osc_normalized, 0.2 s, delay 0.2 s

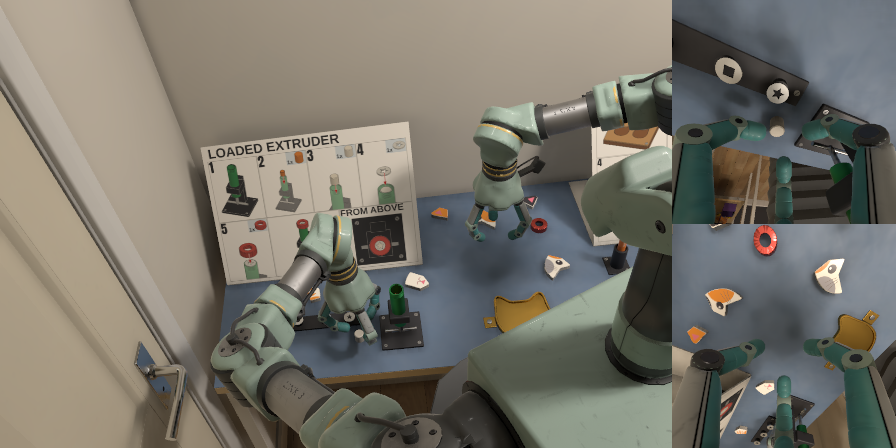R 530 -211 113, 0 1 -100, -89 46 0, 51, tips 0 -33 147, 29 17 147, -29 17 147. L 508 102 32, -17 -5 -98, 50 -87 -4, 43, tips 0 30 133, 25 -15 132, -25 -15 132. Base. Camera -168 318 1079, 66 -20 -73, -43 -89 -14

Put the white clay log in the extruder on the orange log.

[0.057, -0.273, -0.102, 0.004, -0.006, 0.362, 0.28, 0.000, 0.000, 0.000, 0.000, 0.000, 0.000, 0.000, 0.000, 0.000, 0.000, 0.000, 0.000, 0.000, 0.000, 0.000, 0.39, 0.000, 0.000, 0.000, 0.000, 0.000, 0.000, 0.000, 0.000, 0.000, 0.000, 0.000, 0.000]
